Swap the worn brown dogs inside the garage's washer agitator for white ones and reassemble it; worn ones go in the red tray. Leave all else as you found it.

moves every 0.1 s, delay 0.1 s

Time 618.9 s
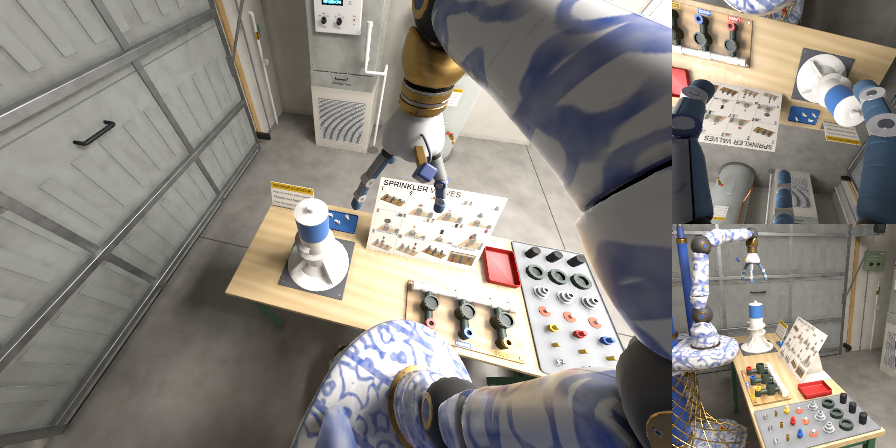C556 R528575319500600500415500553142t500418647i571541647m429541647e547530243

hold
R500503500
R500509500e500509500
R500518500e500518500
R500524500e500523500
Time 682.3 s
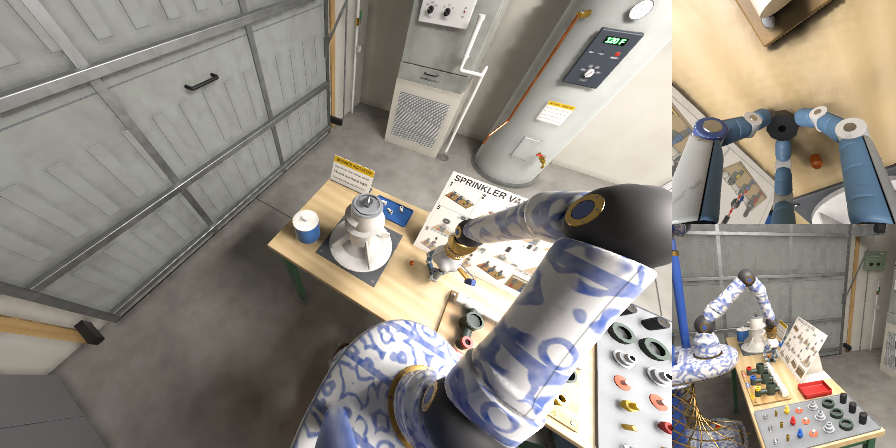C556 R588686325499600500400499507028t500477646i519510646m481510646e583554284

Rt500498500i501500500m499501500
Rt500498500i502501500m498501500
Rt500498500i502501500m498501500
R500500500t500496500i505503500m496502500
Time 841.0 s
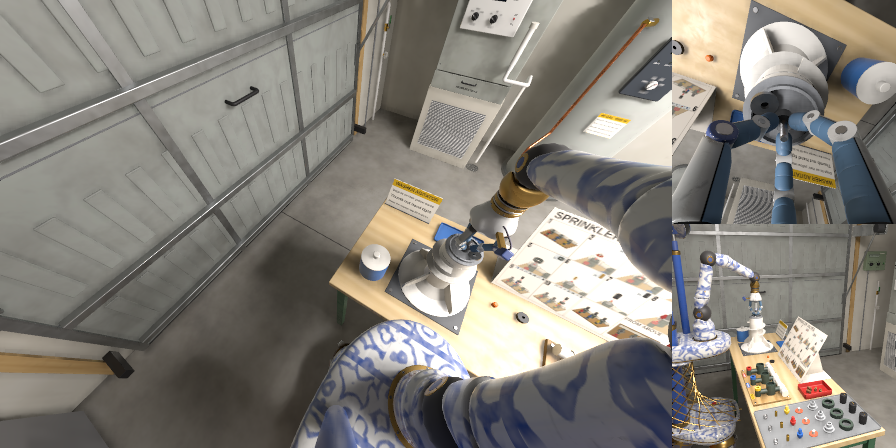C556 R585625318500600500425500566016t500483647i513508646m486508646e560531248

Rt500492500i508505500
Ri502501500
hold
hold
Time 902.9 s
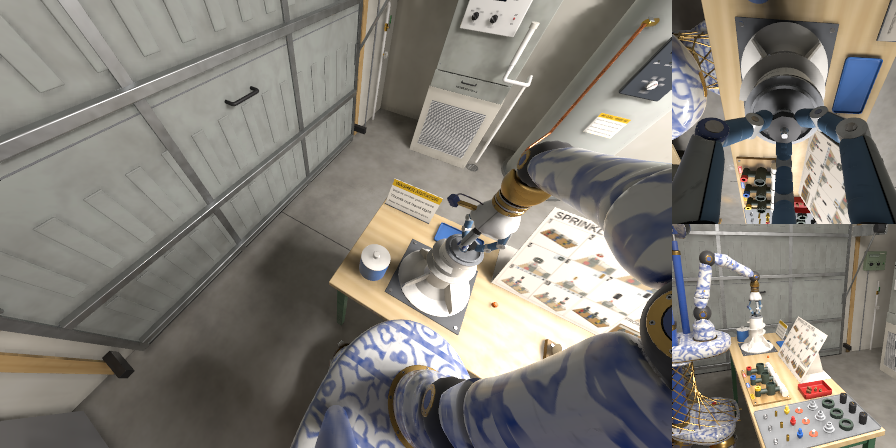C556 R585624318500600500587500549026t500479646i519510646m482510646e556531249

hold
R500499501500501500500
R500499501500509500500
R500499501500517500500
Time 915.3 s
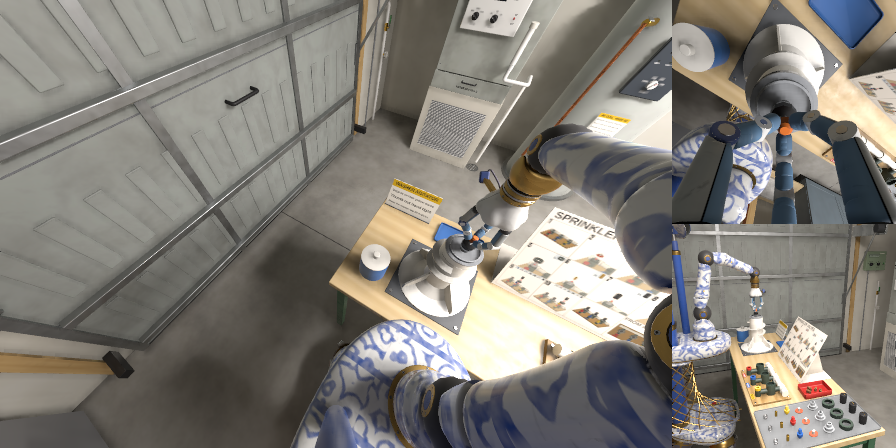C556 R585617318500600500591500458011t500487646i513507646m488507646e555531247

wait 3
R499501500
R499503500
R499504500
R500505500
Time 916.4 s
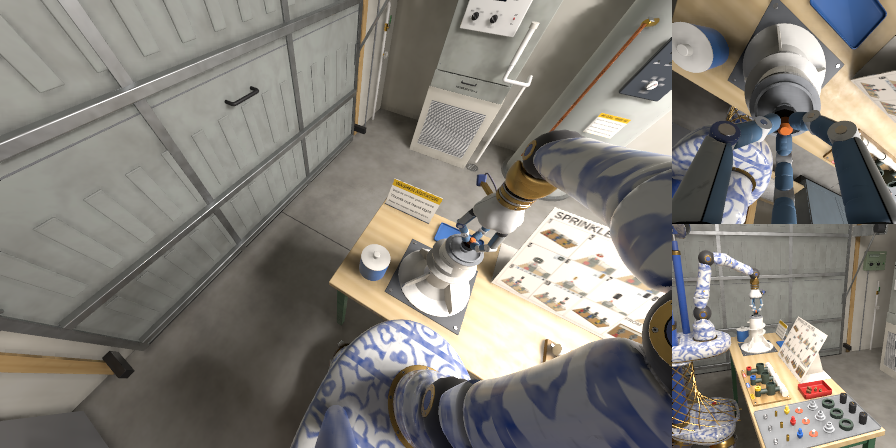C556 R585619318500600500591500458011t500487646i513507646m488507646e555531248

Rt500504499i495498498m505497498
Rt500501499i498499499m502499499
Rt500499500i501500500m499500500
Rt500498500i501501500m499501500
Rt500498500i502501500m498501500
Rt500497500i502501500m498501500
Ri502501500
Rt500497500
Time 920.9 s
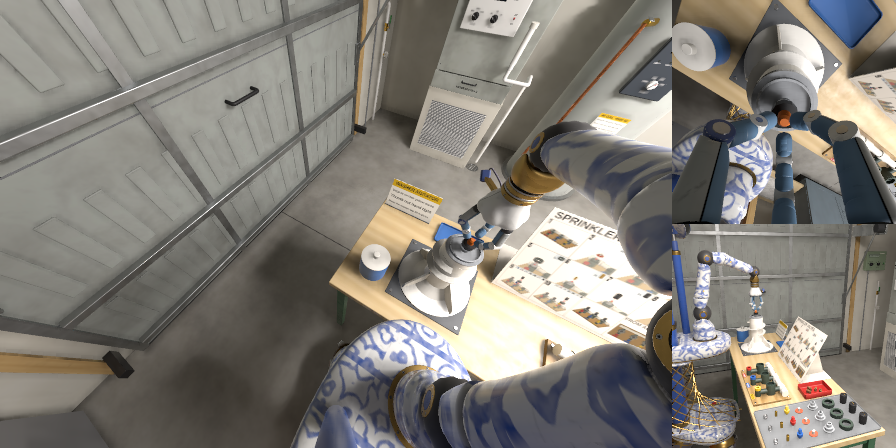C556 R585616318500600500591500458019t500482647i515509647m485509646e555530247

Rm499500500
R500504500
R500508500
R500509500
R500507500
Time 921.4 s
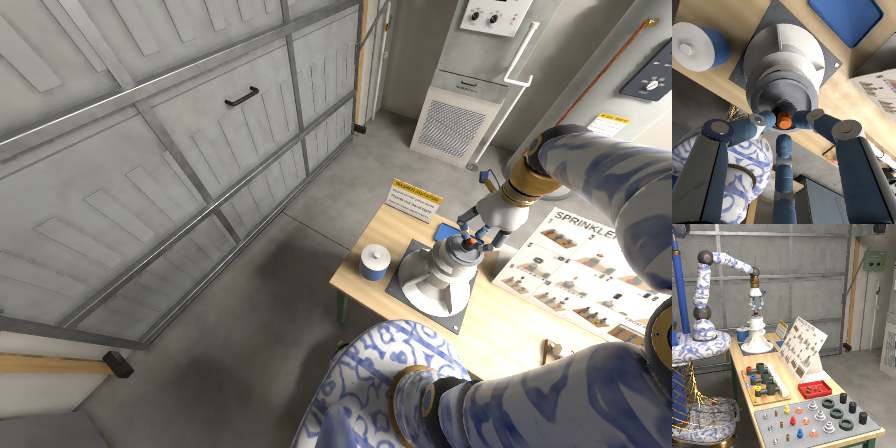C556 R585618318500600500591500458021t500481647i516509647m484509646e555531247

R500504500
hold
hold
Rt500503500i498499500m502499500
R500500500t500505500i496497500m504498500
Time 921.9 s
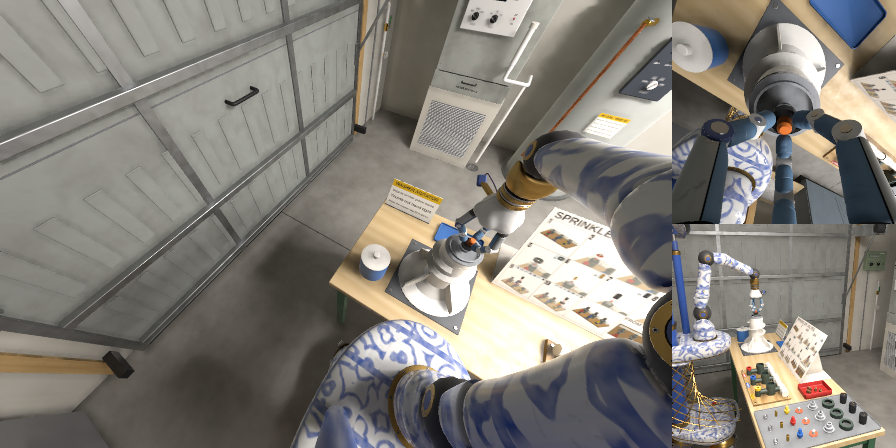C556 R585619318500600500591500458020t500482647i516509647m484509646e555531248

Rt500505500
Rt500505500i496497500m504498500
Rt500501500i498499500m504497500
Rt500503498i496498498m504498498
Rt500506496i492495495m508496495
Rt500510495i488493493m511494493
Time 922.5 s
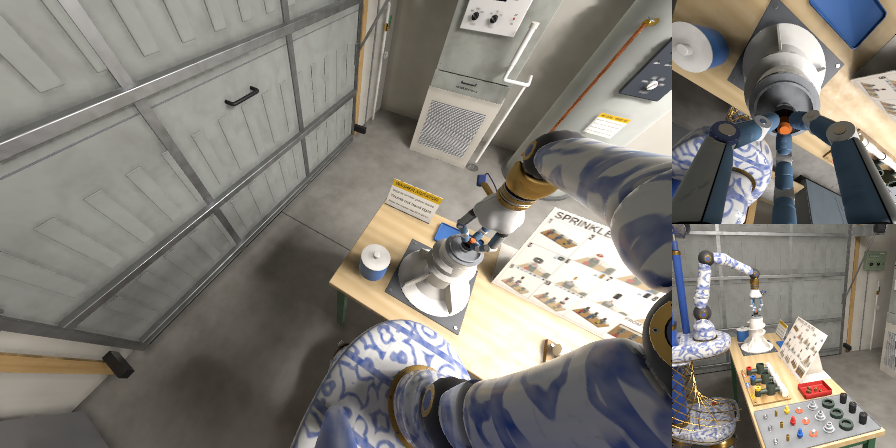C556 R585619318500600500591500458013t500486647i513507647m487507647e555531248

Rt500509496
hold
hold
R500499500
R500498500
hold
R500498500
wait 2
Rt500504498i495497497m505497497
Rt500500499i500499500m501500500
Rt500499500i501500500m499500500
Rt500498500i501501500m499501500
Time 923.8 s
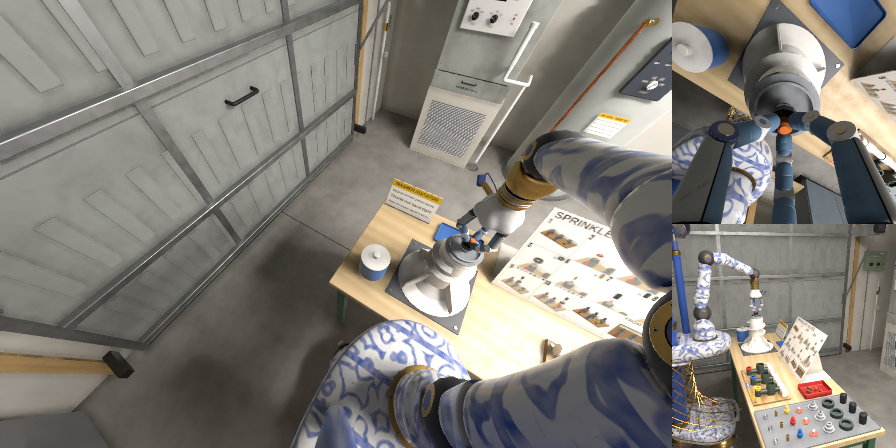C556 R585619318500600500591500458014t500486646i513507647m487508647e555531248

Rt500498500i502501499m498501499
Rt500497500i502502500
Rt500497500i503502500m497502500
Rt500497500
Ri502501500
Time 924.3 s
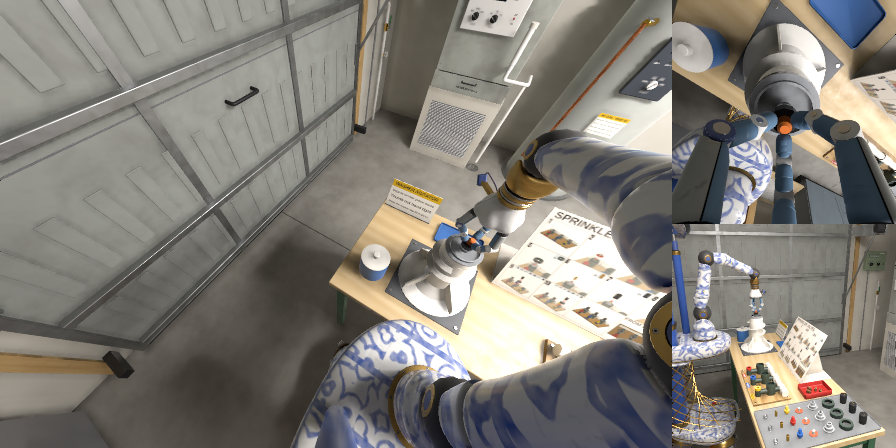C556 R585619318500600500591500458020t500482646i516509647m484509646e555531248

Rt500498500
R500495500
R500486500
R496479502t500495500i505503500m495503500
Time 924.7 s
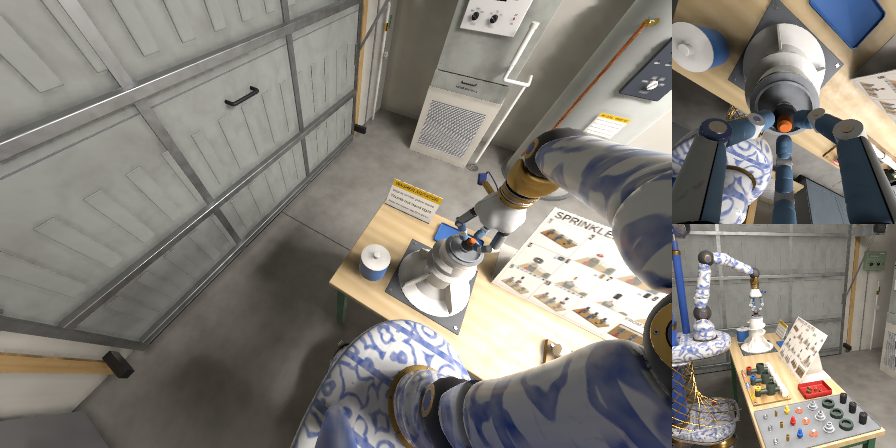C556 R585617318500600500591500458023t500480646i517510647m483510646e555530247

R488477505500499500500t500489500i510506500m490506500
R476482510500497500500t500484500i514508500m486508500
R463490515500495500500t500482500i516509500m484509500
R456501517500495500500t500482500i517509500m483510500
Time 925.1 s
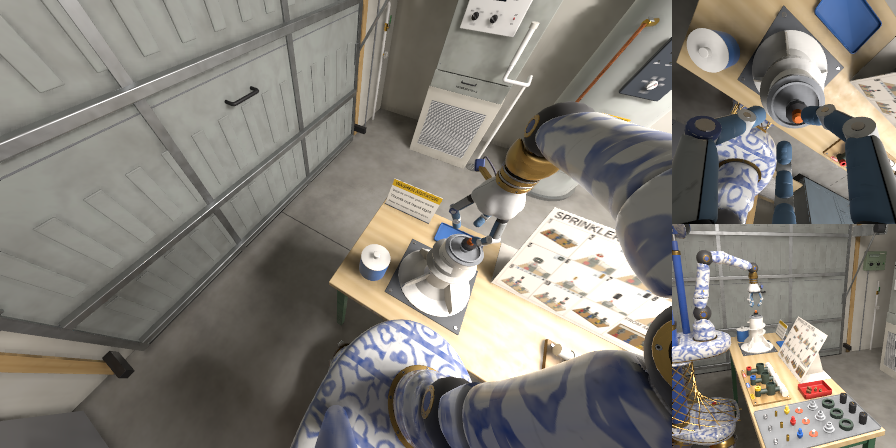C556 R578609321500600500592500460047t500468647i527516647m473516646e553530246

R455515515500495500500t500482500i517510500m483510500
R457527512500495500500t500482500i517510500m483510500
R461534509500494501500t500482500i517510500m483510500
R464537507501494501500t500486500i513508500m487508500
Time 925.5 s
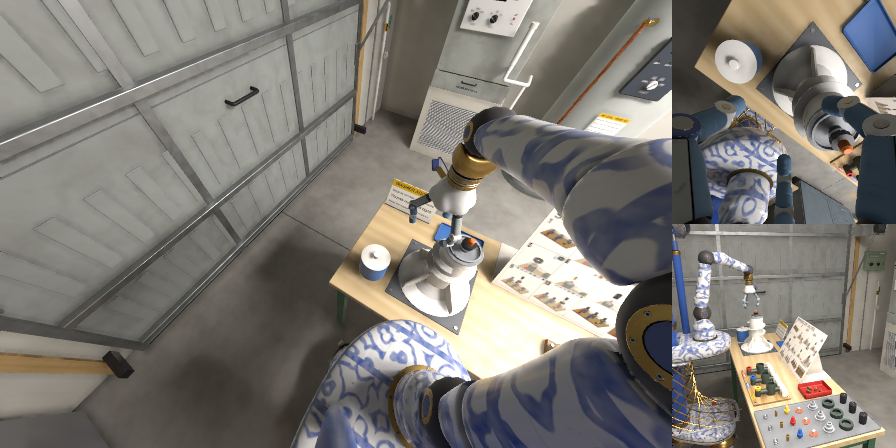C556 R558619327501600500595499468097t500443647i549528647m451528647e552531251

R466540506501495501500
R467541505501495501500
R468541504500495501500
R468542502500495501500m499500500
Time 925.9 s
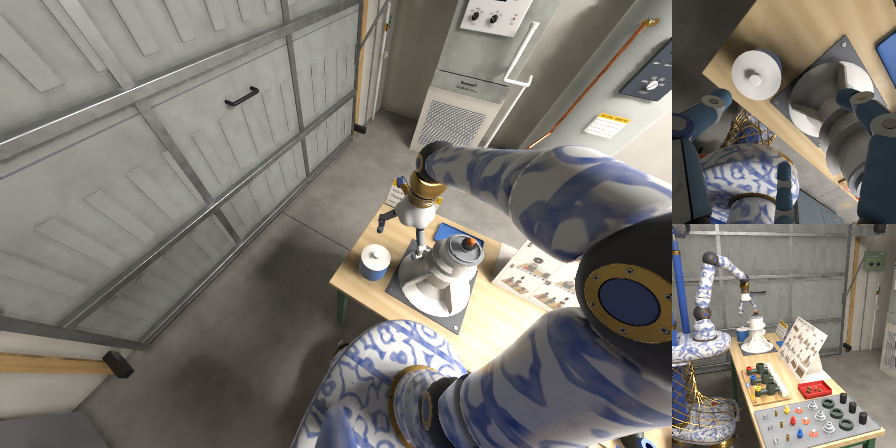C556 R546634329500600500597500475115t500435647i557533647m444533647e552532257

R470543502501495500500
R476540502501495500500
R484535501501496501500
R493524500500497501500
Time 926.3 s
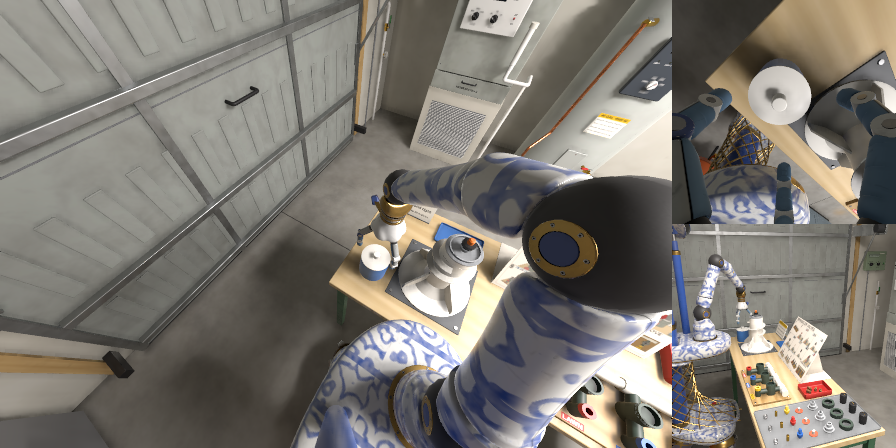C556 R535651330501600500598499482115t500435647i557533647m443533647e551536268

R498511500
hold
R500499500501500500500
hold
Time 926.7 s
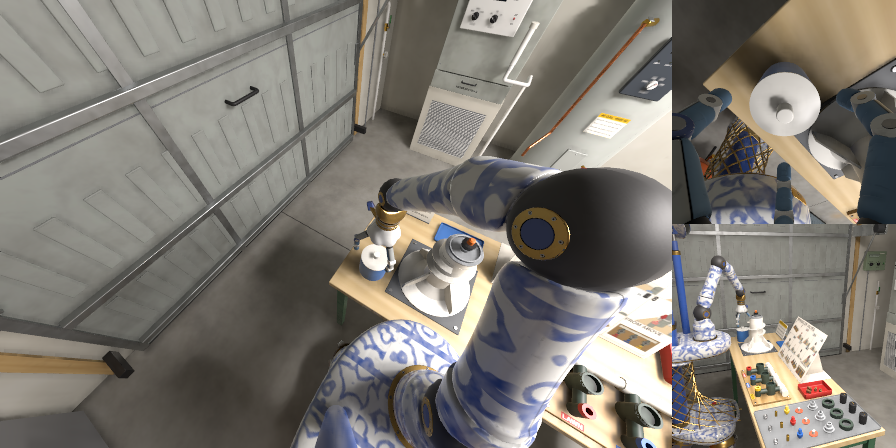C556 R533655330500600500599500483115t500435647i557533647m443533647e551538273

hold
R501510500
R501521501
R501527501
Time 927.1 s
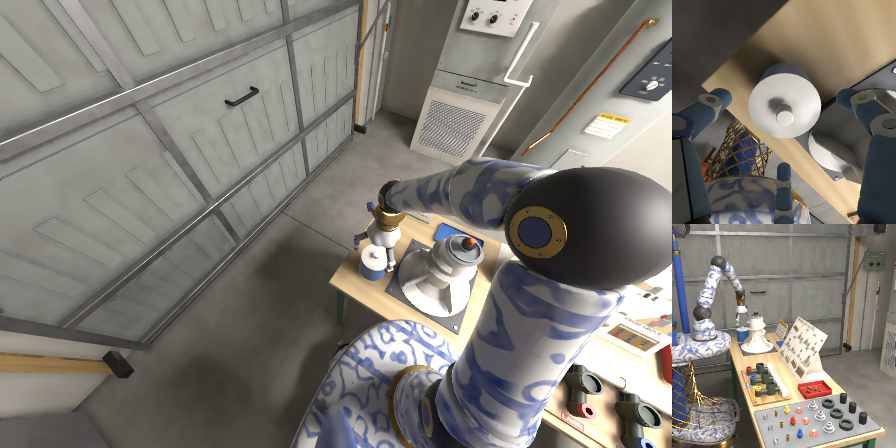C556 R534658330500600500599500483115t500435647i557533647m443533647e551539273

R501527500
R500527500
R500527500
R500524500
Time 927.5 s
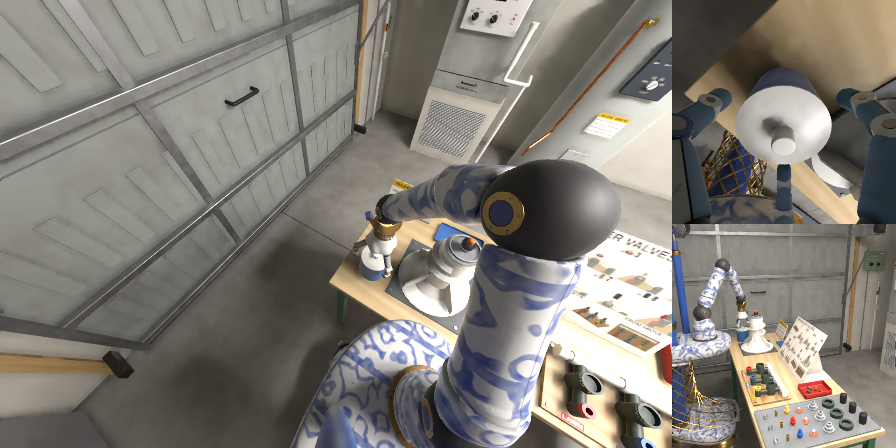C556 R534671331500600500599500483115t500435647i557533647m443533647e550545283

R500519499e502510514
R501512499e503506508
R501504500
hold
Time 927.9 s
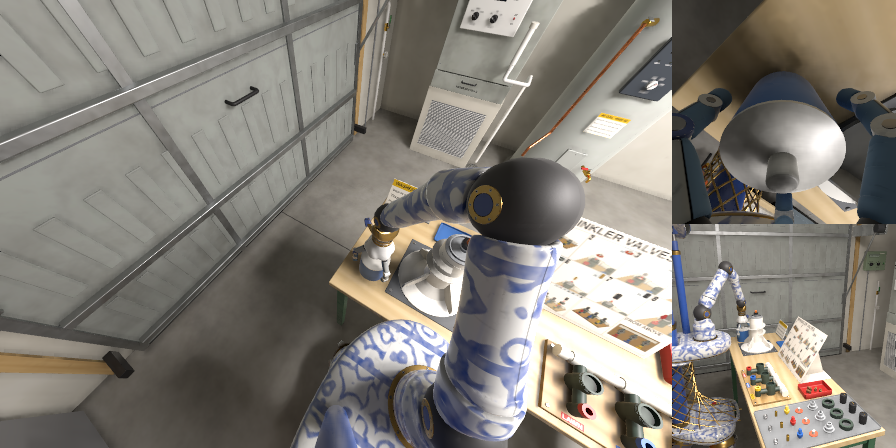C556 R534677330500600500599500483115t500435647i557533647m443533647e550547287

Rt500503500i499499500m502499500
Rt500509500i494496500m507496500
Rt500512500i491494500m510494500
Ri490494500m510494500
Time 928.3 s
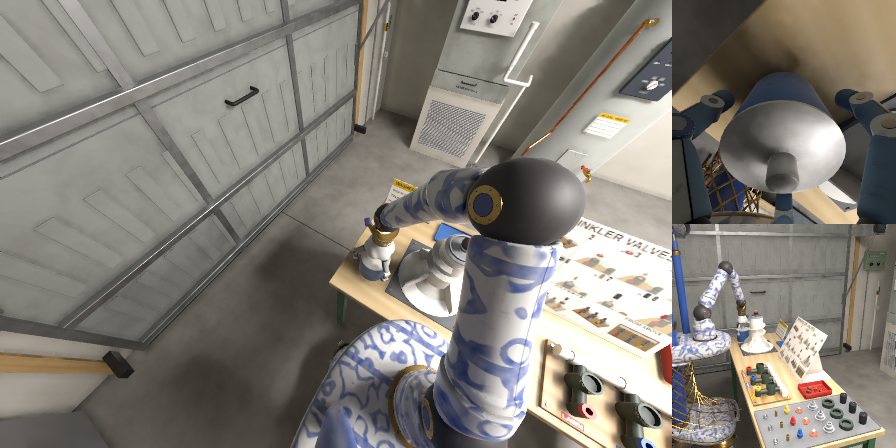C556 R534676331500600500599500483102t500442647i552530647m448530647e550547287

Rt500506500i490494500m510494500
Rt500492500i495497500m500500499
Rt500497500i496498500m506496500
Rt500505500i490495499m512493499
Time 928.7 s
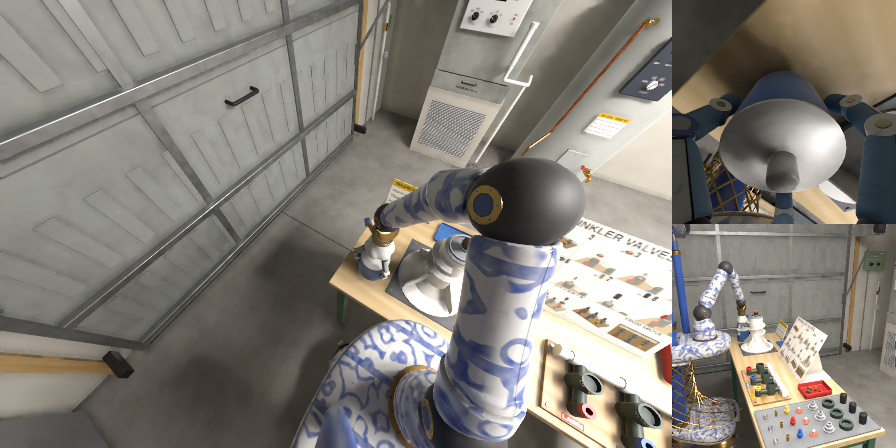C556 R534676331500600500599500483095t500441647i546526647m452527646e550547287

Rt500512500i484491498m518490498
Ri485492498
Rt500516499i480489497m520489497
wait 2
R500490500m520488497
R500478500
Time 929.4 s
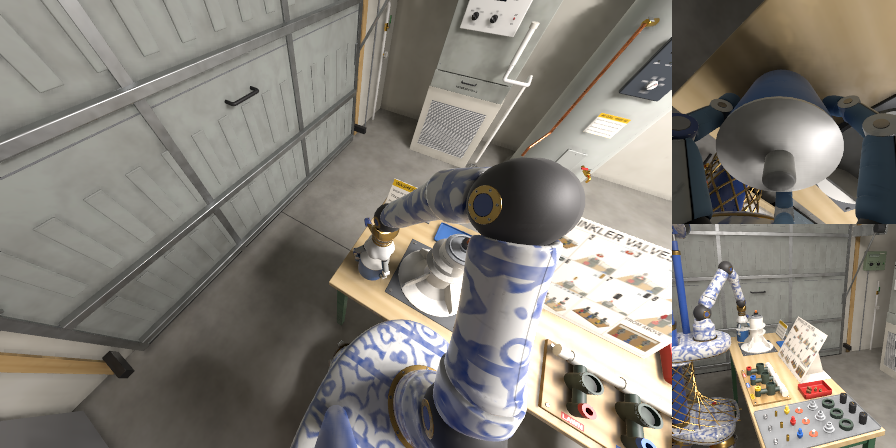C556 R534676330500600500599500483089t500444647i544525647m456526646e550547286

R501465499
R504455499
R509450498
R513448496
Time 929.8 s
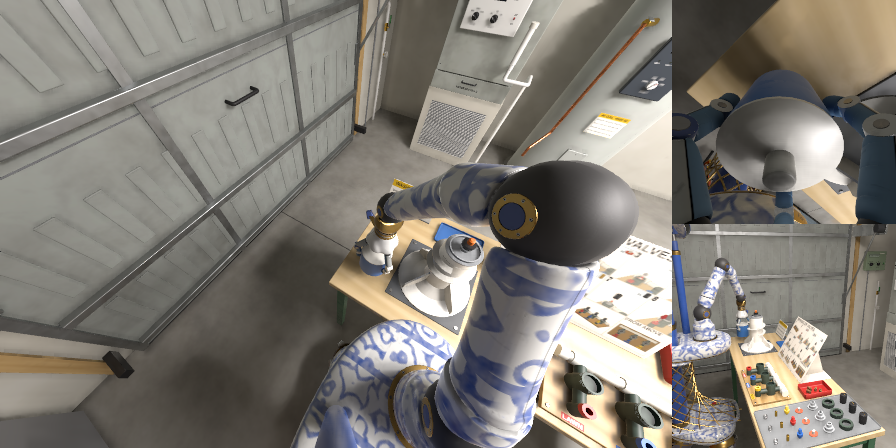C556 R535661330500600501599500483089t500444647i544525647m456526646e552539274

R514446495
R513444495
R513445495
R513446495
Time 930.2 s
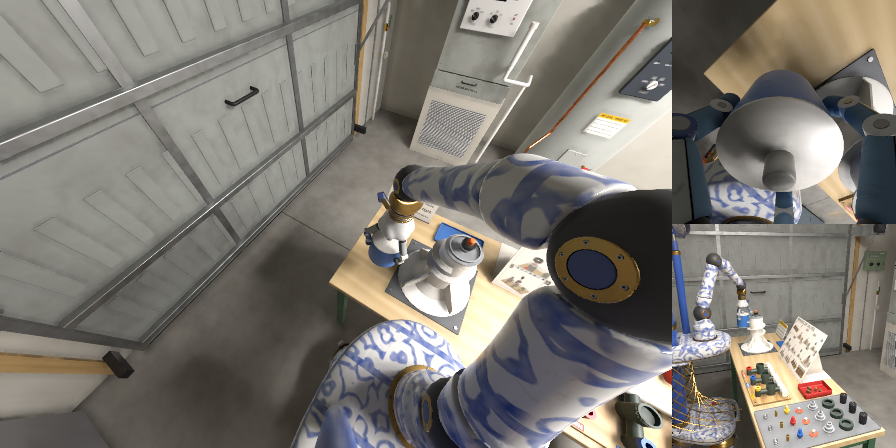C556 R539641328500600501599500484089t500444647i544525647m456526646e552534261

R515447494
R518447494
R522449494
R526450494
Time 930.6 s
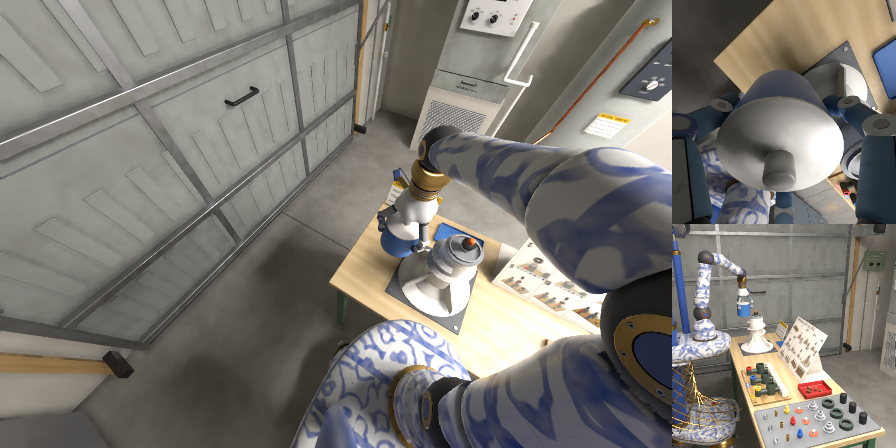C556 R547616326499600501599501484089t500444647i544525647m456526646e550530246

R531455493499500499500
R538461492
R545472491
R550483491
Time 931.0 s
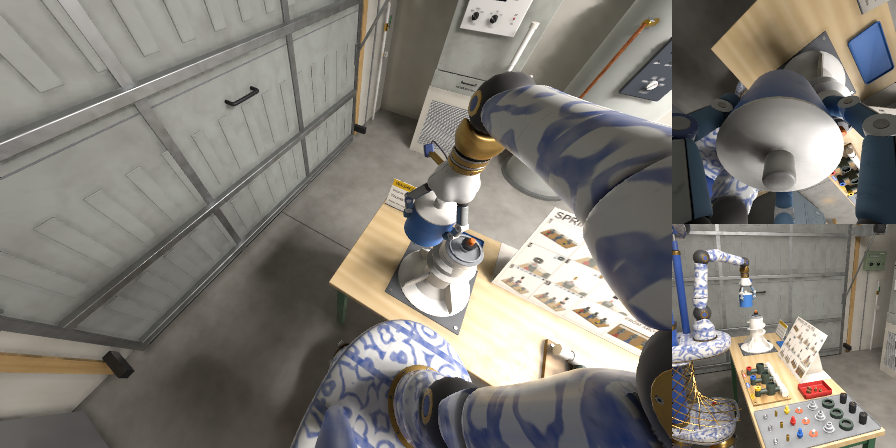C556 R560599322500600501599500484089t500444647i544525647m456526646e550530242

R553497491
R550509492
R539517493
R527520495
